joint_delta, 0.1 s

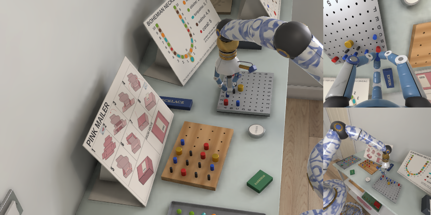R joints 11 42 -49 93 34 62 -97, 415 -348 914, -1 0 -100, 89 46 -1, 8, tips 0 -11 146, 12 6 146, -10 6 146. Torso joints 498. Camera 642 924 2017, 1 -74 -67, -99 7 -10

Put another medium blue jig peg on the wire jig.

R565527491461521518484492t500509495i488493492m512494493 T501
